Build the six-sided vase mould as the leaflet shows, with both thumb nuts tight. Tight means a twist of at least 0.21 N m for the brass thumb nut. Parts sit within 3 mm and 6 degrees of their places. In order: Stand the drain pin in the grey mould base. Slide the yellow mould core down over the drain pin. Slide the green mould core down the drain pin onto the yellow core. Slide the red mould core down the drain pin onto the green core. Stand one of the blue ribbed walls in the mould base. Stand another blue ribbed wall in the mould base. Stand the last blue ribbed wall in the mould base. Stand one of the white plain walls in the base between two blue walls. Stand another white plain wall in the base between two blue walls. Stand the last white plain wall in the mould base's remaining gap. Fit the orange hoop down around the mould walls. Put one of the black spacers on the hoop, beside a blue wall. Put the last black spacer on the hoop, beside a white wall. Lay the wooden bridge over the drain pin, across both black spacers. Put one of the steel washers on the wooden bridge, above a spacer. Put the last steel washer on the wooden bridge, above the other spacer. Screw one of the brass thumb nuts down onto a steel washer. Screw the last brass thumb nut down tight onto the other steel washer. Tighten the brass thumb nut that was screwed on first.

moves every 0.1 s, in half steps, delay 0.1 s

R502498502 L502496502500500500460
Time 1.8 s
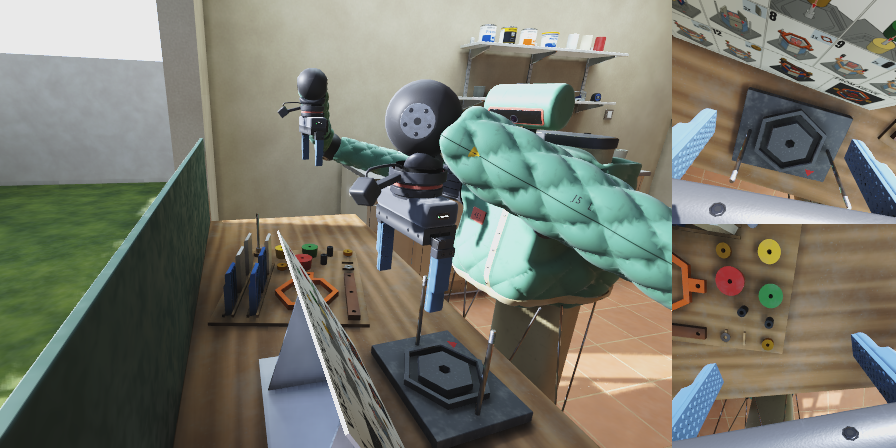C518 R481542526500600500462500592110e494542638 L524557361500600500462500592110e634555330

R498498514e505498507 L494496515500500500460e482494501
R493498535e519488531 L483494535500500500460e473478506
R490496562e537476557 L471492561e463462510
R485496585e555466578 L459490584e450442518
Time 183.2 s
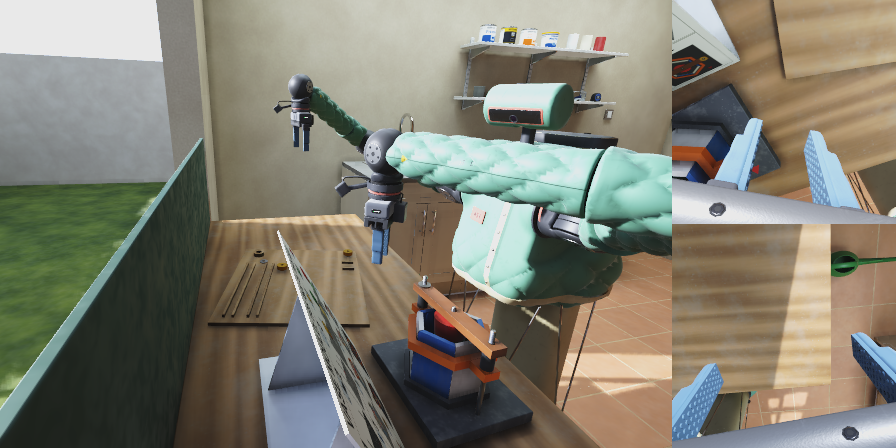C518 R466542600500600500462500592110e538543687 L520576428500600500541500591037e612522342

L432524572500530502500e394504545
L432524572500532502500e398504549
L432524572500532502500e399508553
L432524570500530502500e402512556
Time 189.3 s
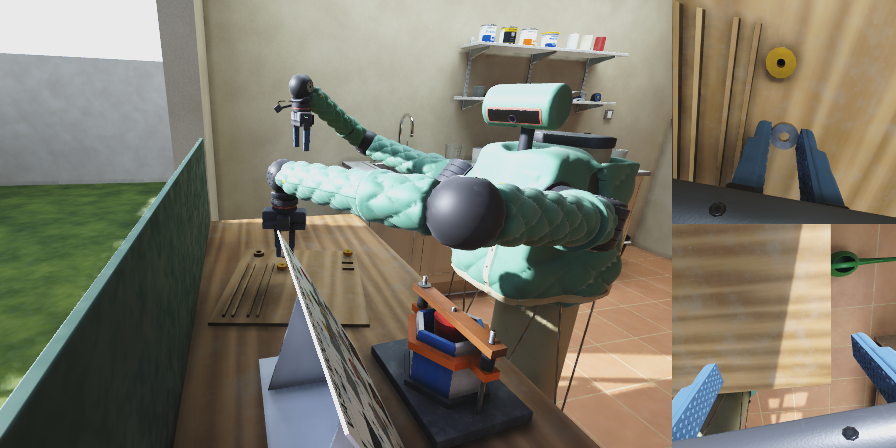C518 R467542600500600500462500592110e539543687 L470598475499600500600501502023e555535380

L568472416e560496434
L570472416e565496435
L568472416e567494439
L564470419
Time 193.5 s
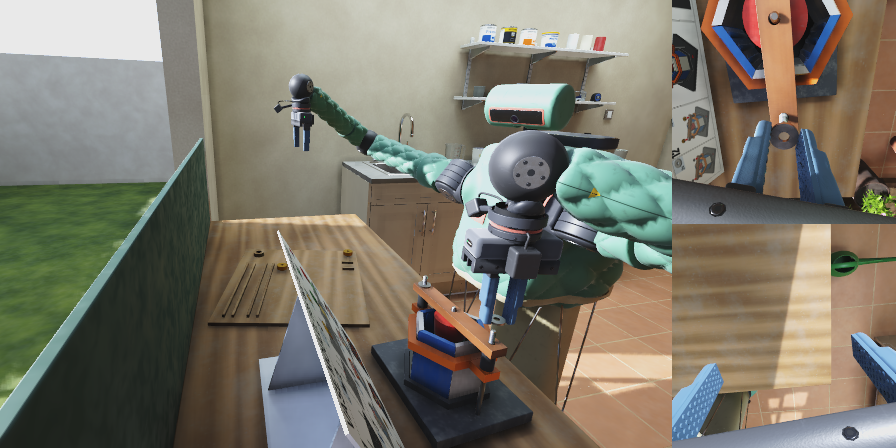C518 R467542600500600500462500592110e538543687 L558571362500600500600500502023e675548329

L502516500
L502510500
L502510502
L502512502
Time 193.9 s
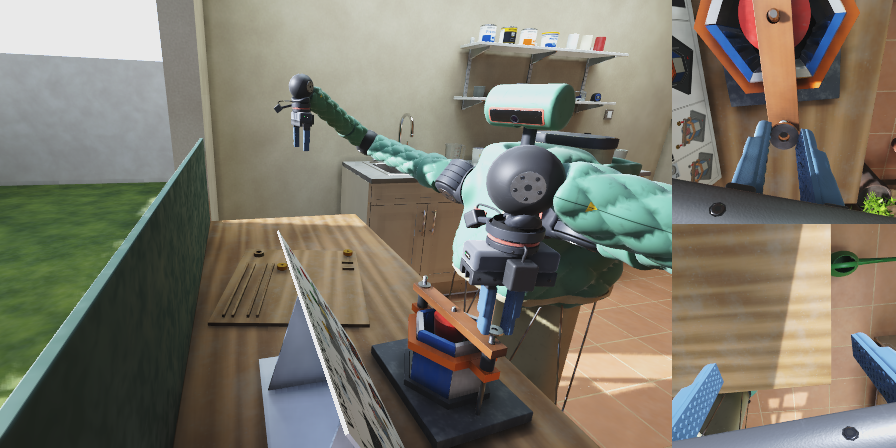C518 R467542600500600500462500592110e538543687 L558575362500600500600500502023e676549329

L502514500
L502516500
L502516500
hold
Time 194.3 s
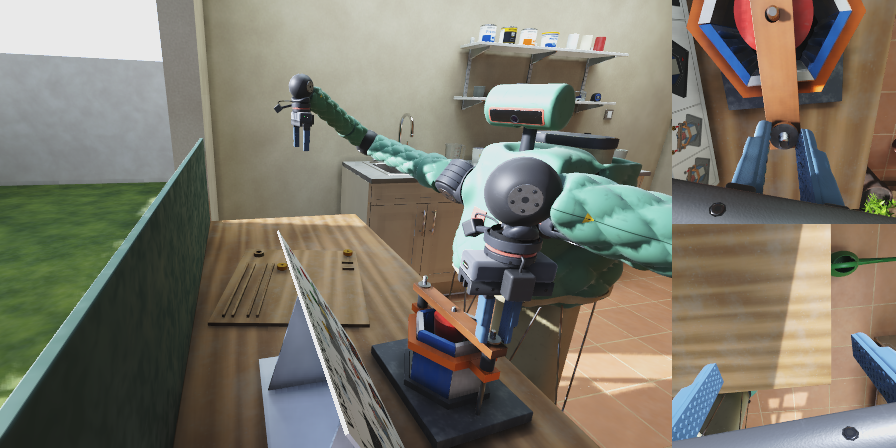C518 R467542600500600500462500592110e538543687 L557579362500600500600500502023e676550329

hold
L504498501
hold
L502498500498500500515
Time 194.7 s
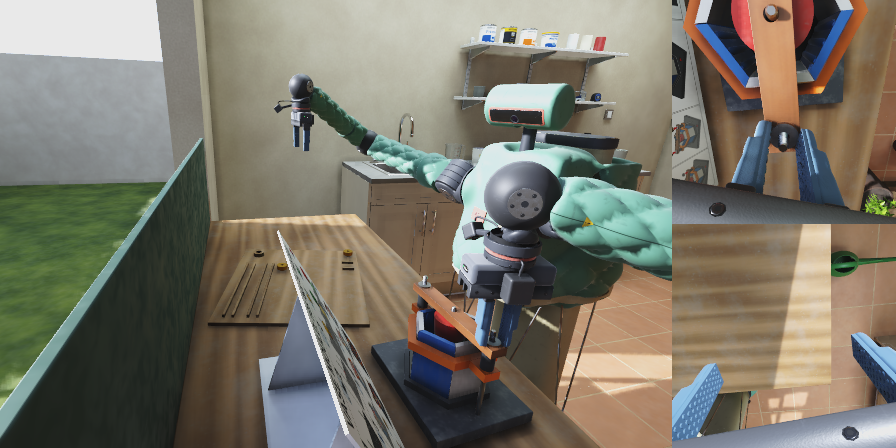C518 R467542600500600500462500592110e538543687 L558579362500600500600500502023e677551329

L502498500500500500510
hold
hold
L502494500e494492499
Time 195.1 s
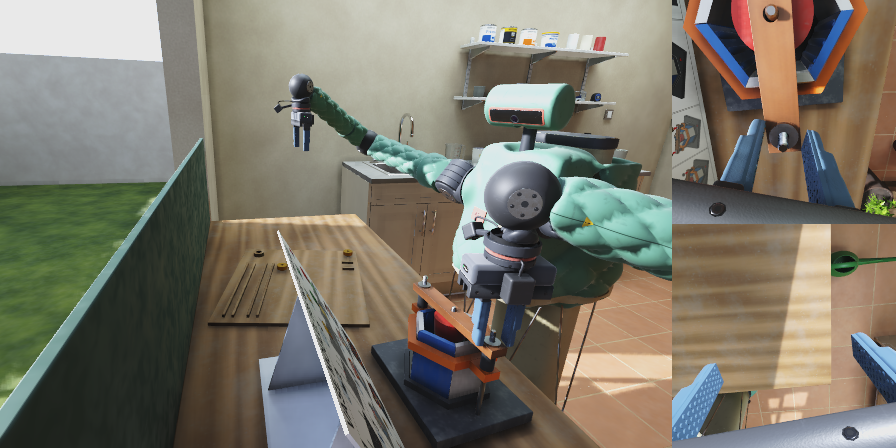C518 R467542600500600500462500592110e538543687 L558579362500600500600500502033e677551329

L502476500e490486500
L500454502e484486499
L499448516500496500500e475484498
L493450533500490500511e467474499
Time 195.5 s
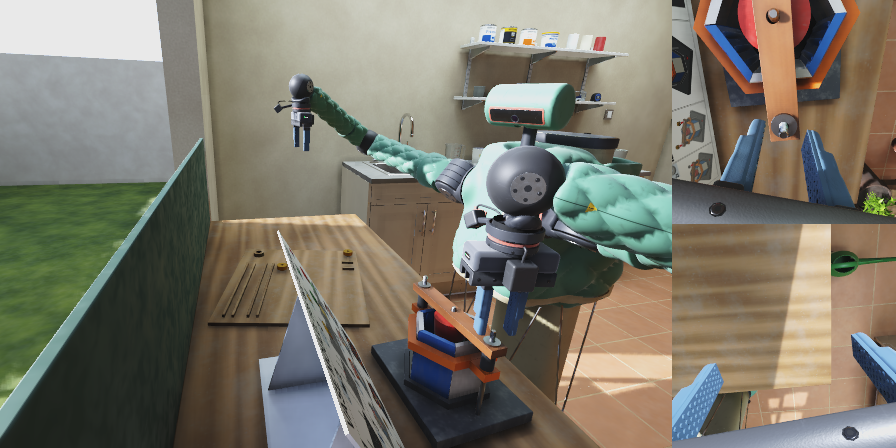C518 R467542600500600500462500592110e539543687 L557570364500600500600500504033e675548329

L484470555498480500500
L478488576500468500500
L475500587500464500500
L477502585500464500500
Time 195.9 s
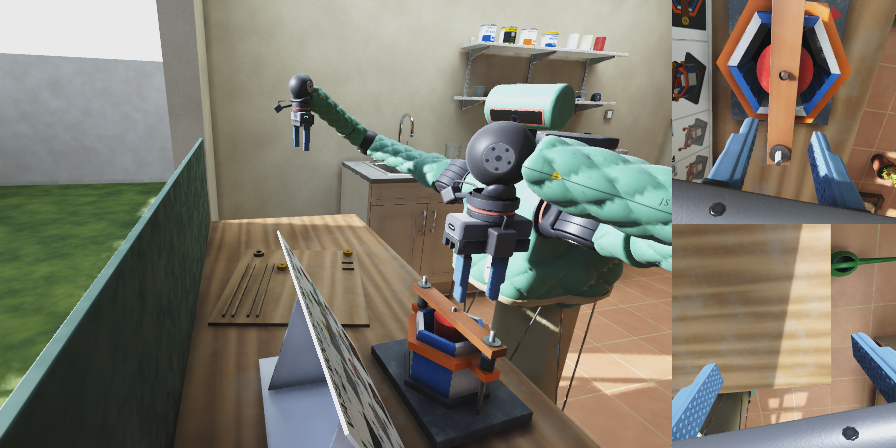C518 R467542600500600500462500592110e538543687 L552568381500600499596500528044e665542329

L477502585500464500500e436470502
L479502584502464502500e436468506
L479502584502464502500e432474507
L477502587500464500500e424472508
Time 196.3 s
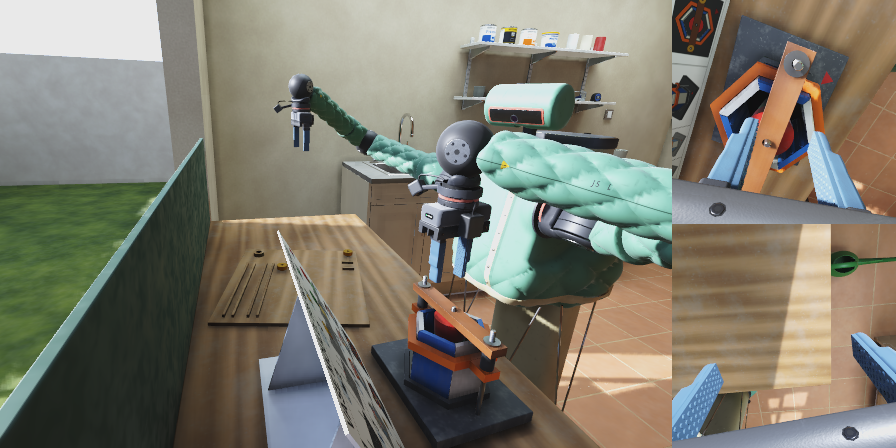C518 R467542600500600500462500592110e539543687 L547569397500600500587500550044e652536330

L475502585500464500500e421468513
L475504585502464500500e420468517
L477510585502464502500e422472518
L479512584500464502500e420472521
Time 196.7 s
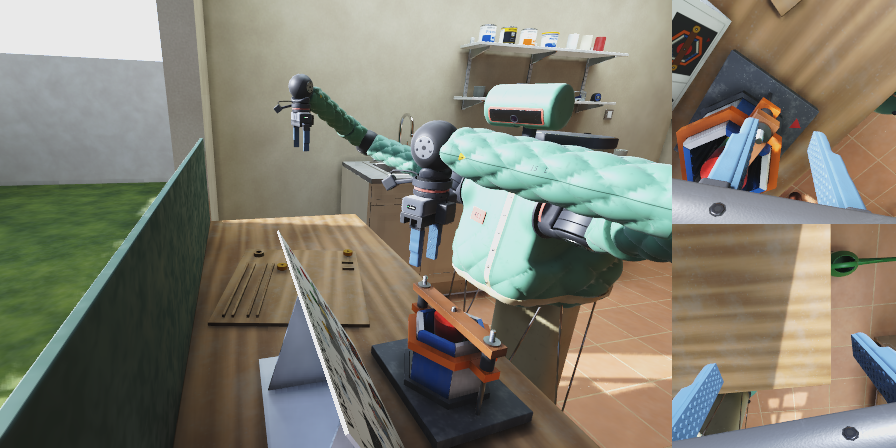C518 R466542600500600500462500592110e538543687 L541571416500600499570500572044e636529334

L479516584500464500500e413474526
L479520582502464500500e417476527
L477522583502464502500e416478532
L477522585500464502500e411478536
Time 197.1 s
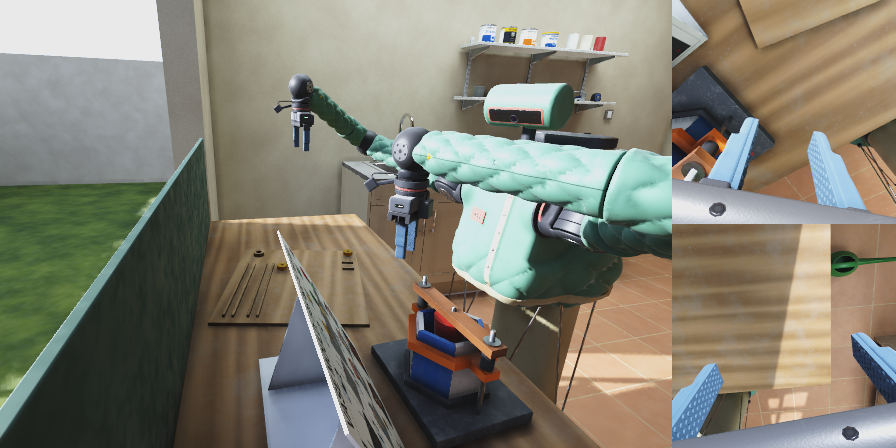C518 R467542600500600500462500592110e538543687 L535576438500600499544501590044e618522340

L479522582500464500500e411478540
L479522582502464500500e414480544
L477522585502464502500e414482546
L477522585500464502500e411482553
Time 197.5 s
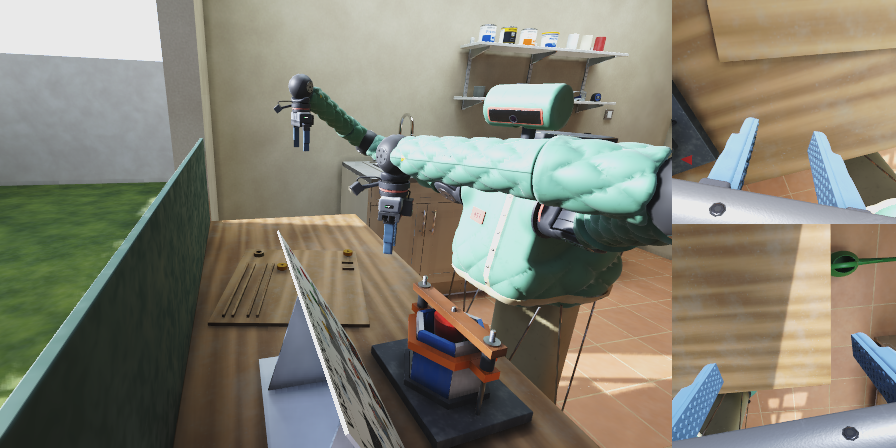C518 R467542600500600500462500592110e538543687 L531581454500600499521501598044e600517350

L477522583500464502500e414482556
L477522585502464502500e416486560
L479522582502464500500e419488562
L479522584502462500500e418488568
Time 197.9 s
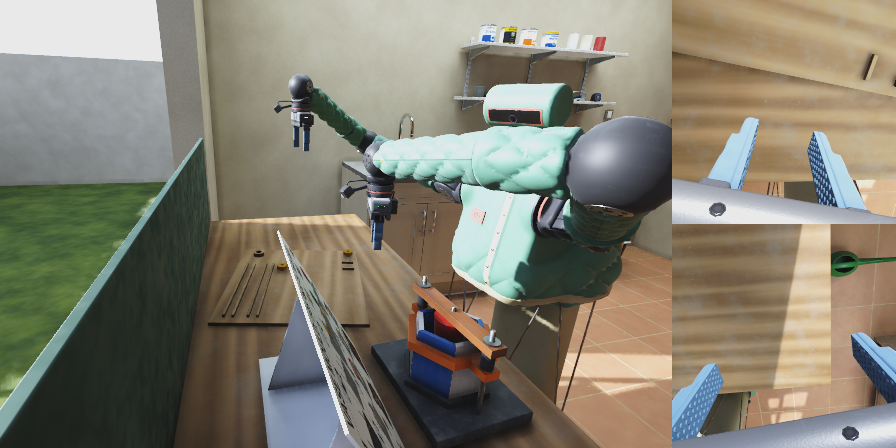C518 R467542600500600500462500592110e538543687 L525586473501600499493501600044e583512363

L477522585500462502500
L479522582500464502500
L479522582500466502500
L477522583502464502500e430494582
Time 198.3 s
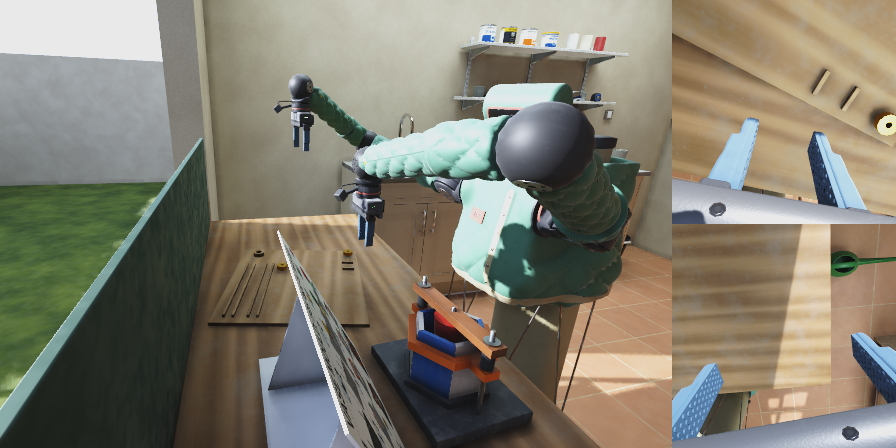C518 R467542600500600500462500592110e538543687 L519593494500600499463501593044e567509378

L477522585502464500500e432494584
L477522583500464500500e436500583
L477522583500464502500e439502585
L480520576502466502500e447504577
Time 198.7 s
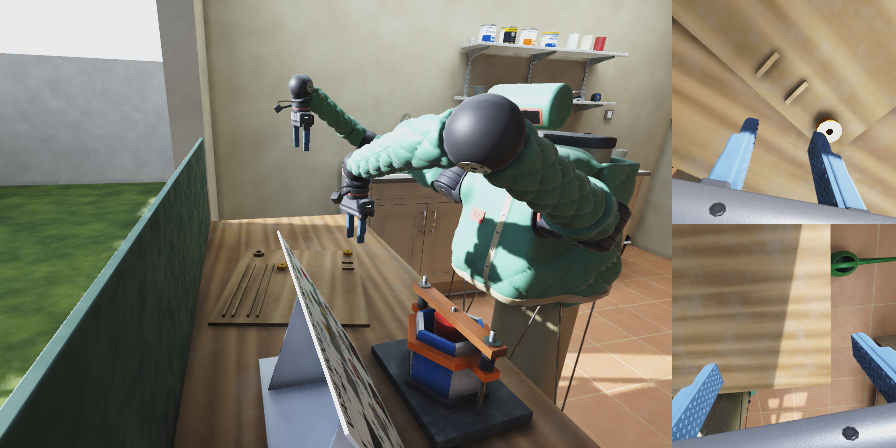C518 R466542600500600500462500592110e538543687 L514598513501600499438501579044e555507397

L486514563502472502500
L490510542500482502500
L495504521
L501500504502498500500
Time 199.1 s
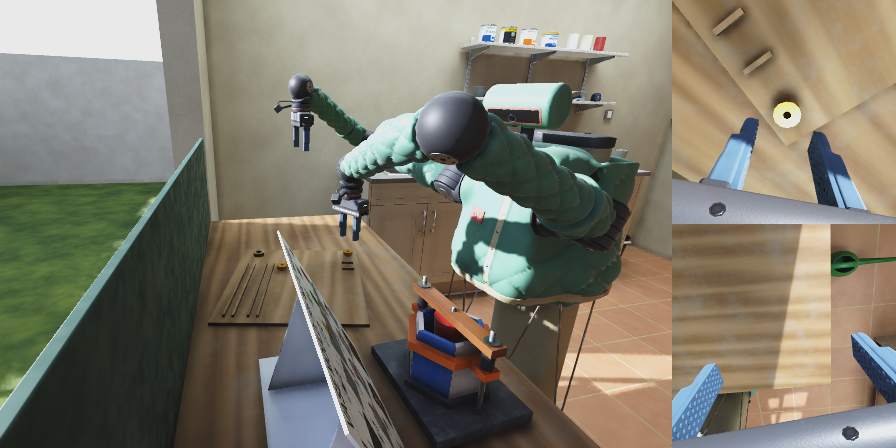C518 R467542600500600500462500592110e538542687 L511600521500600499430501571044e549506407

hold
hold
L502496500
hold
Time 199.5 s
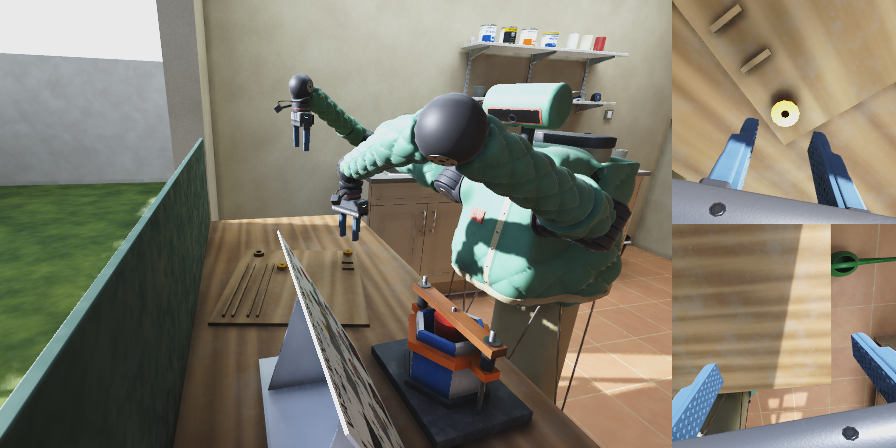C518 R467542600500600500462500592110e538542687 L511600521501600500430500571044e549507406

L502496500
hold
hold
L502520498500496502500
L502542498498494502500
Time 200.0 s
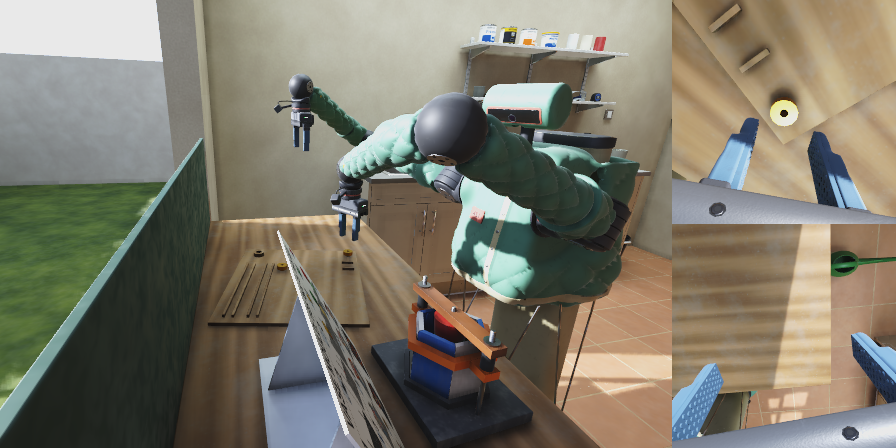C518 R467542600500600500462500592110e538542687 L511601521500600500429500571044e549507406

L502552498
L502550500500498500500e480530513
L504540499e483524511
L504524499
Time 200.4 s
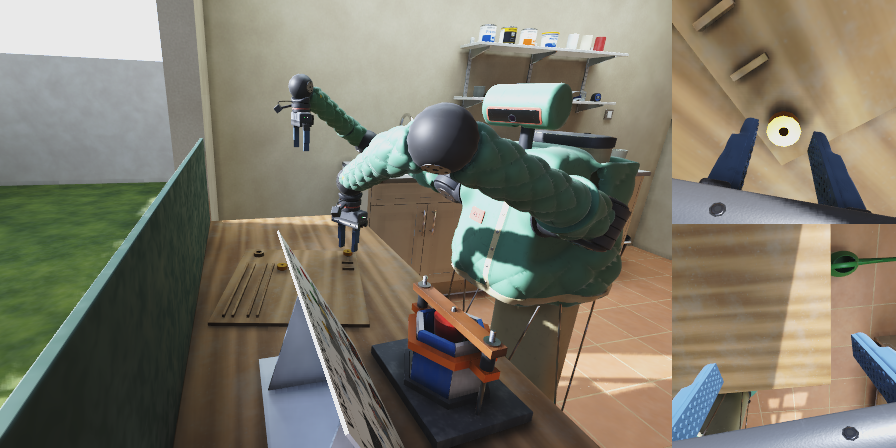C518 R466542600500600500462500592110e538543687 L511612521500600500427501569044e546512408

hold
L502500498
L502498500500498500460
L502498500500498500460
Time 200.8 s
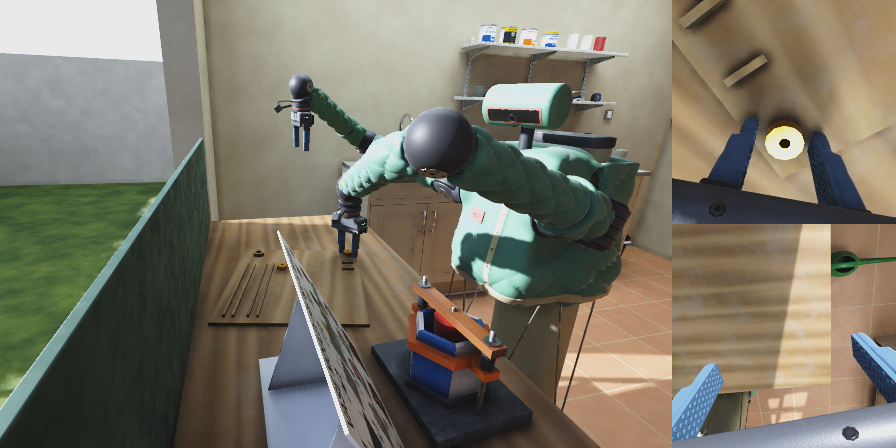C518 R467542600500600500462500592110e538542687 L511615521500600500427500568044e545513408

L502496500500500500460
L502496498500500500470
L502494498
L504478499
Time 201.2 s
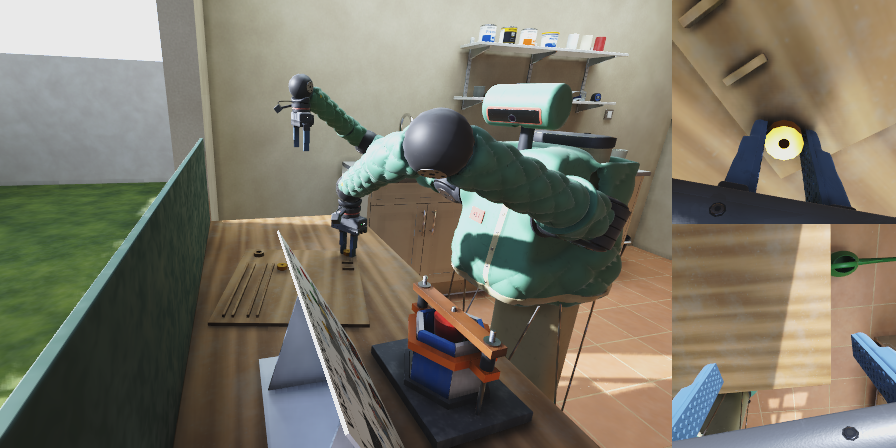C518 R467542600500600500462500592110e538542687 L511615520501600500427501568029e545513408

L504462499
L502456500
L502462500
L502478500
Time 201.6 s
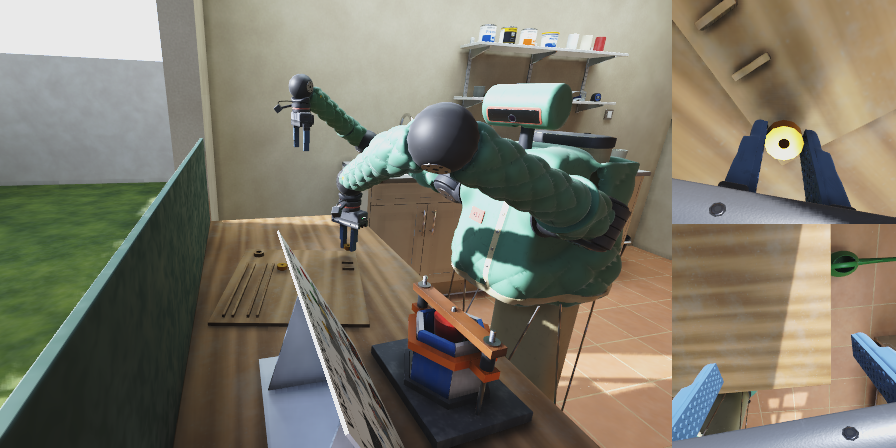C518 R467542600500600500462500592110e538542687 L511608521500600500427500568029e547509407

L502490500
hold
hold
hold
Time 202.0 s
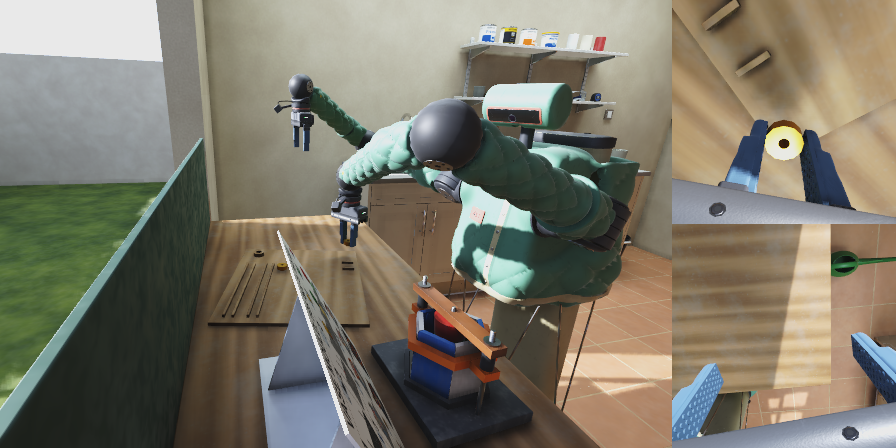C518 R467542600500600500462500592110e538542687 L511606521501600500427501568029e547509407

hold
L504498497
hold
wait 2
L509488478500494502500e508496489
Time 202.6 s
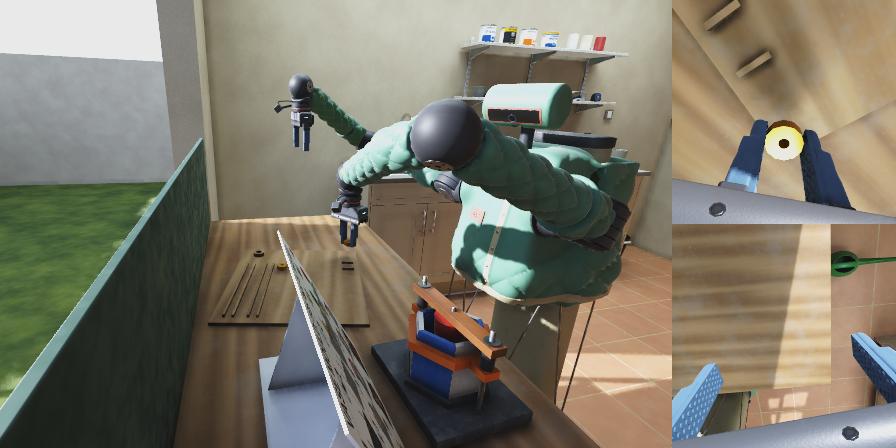C518 R467542600500600500462500592110e538542687 L511606520501600500427501568029e547509407

L517480455500486502500e525488468
L523470429500478500500e540484445
L527466413500472498500e552484431
L529460404500470500500e561480427
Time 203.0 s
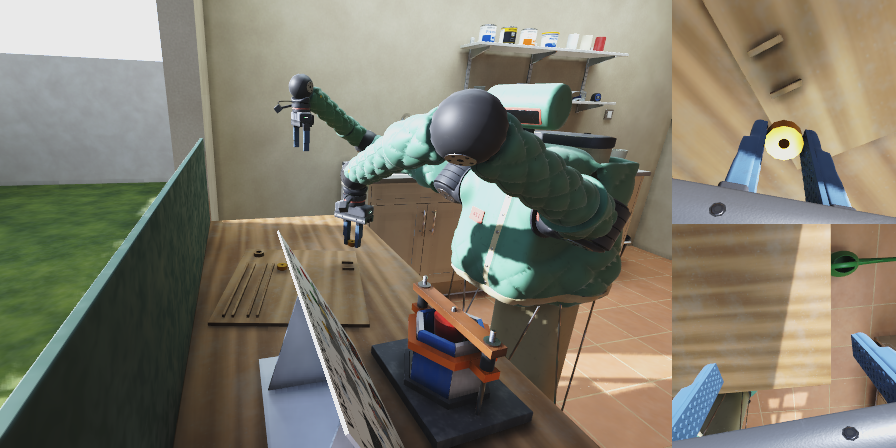C518 R467542600500600500462500592110e538542687 L515601506500600500417500556029e558504394

L529462404500470500500e566484429
L529460402500468500500e572484430
L529462404500468498500e574488432
L529458402500468500500e578490433
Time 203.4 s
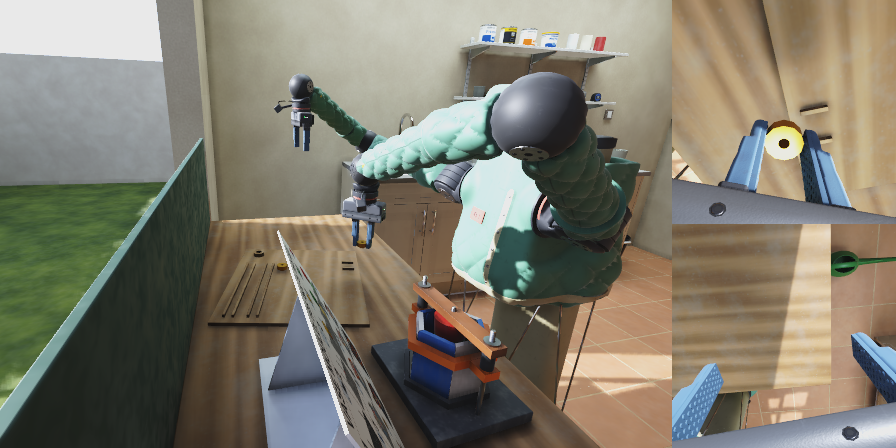C518 R467542600500600500462500592110e538543687 L521593485500600500406500535029e575499377

L529460402498468500500e579494437
L531460400498468498500e583496438
L529462402500470498500e584500444
L529460402500470500500e587502446
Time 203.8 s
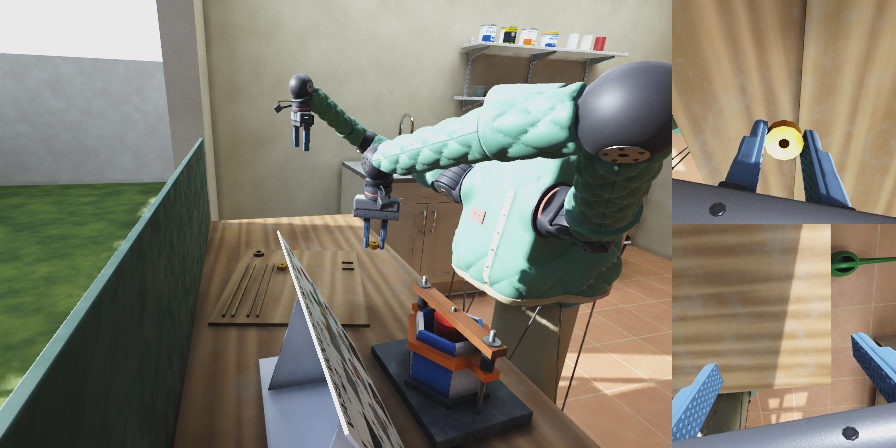C518 R467542600500600500462500592110e538543687 L527585463500600500401500511029e596497362

L529460402498468500500e585504450
L529460402498468500500e586508454
L529462404500470500500e583512461
L529460400500468500500e585514464
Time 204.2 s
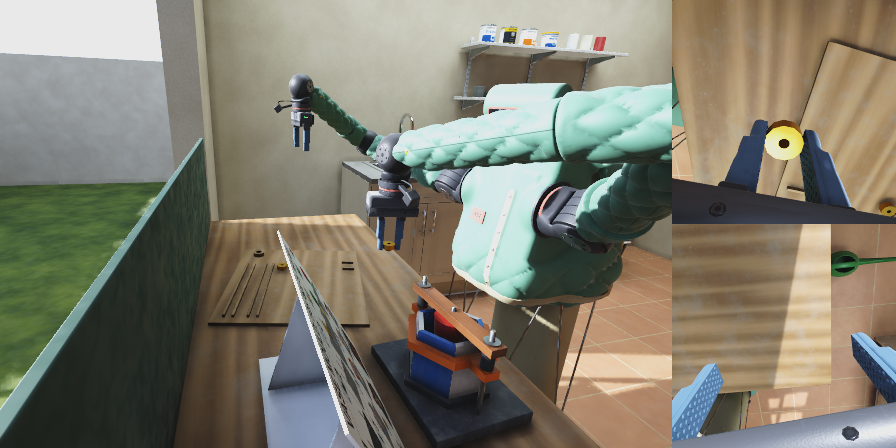C518 R467542600500600500462500592110e538543687 L533576442500600500401500487029e618499351

L527460403500468500500e580518467
L529460400498468498500e580522467
L529460402498470498500e575520474
L528462406498470500500e570522479
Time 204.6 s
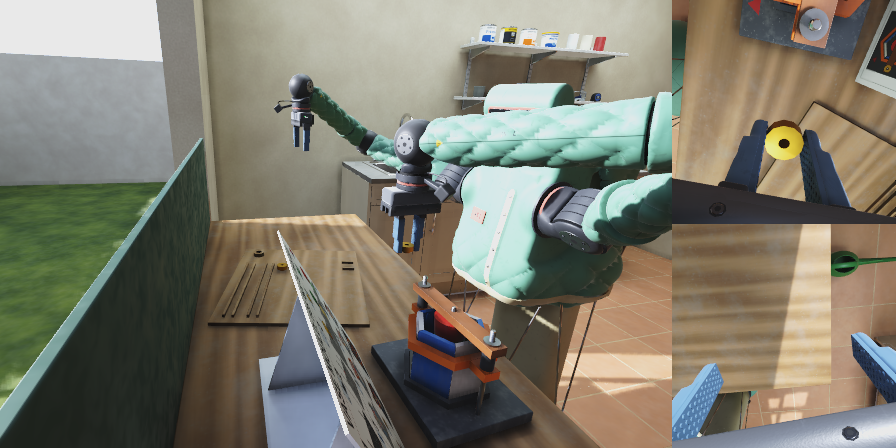C518 R467542600500600500462500592110e539543687 L538568421500600500407500464029e638503343

L527464413498472500500e562522482
L522472432500478500500e543518487
L515482453500486500500e525512492
L508490474498492498500
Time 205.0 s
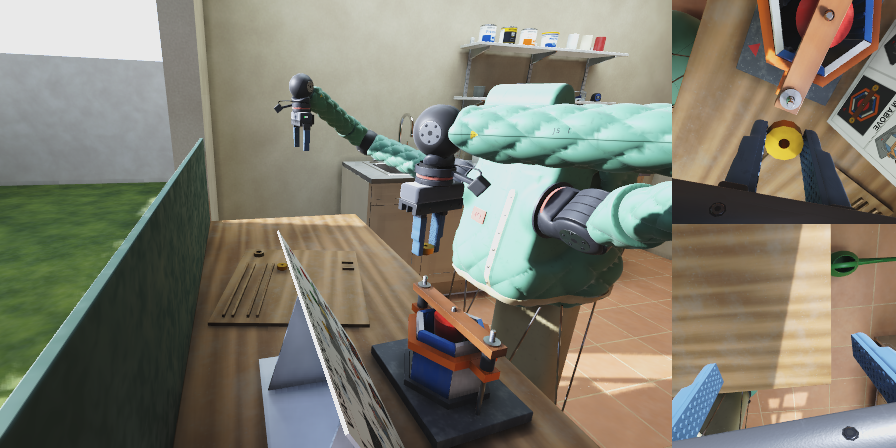C518 R467542600500600500462500592110e539543687 L543563406500600500414500449029e651508339

L503494491
L500496500500500500500
hold
L504500499
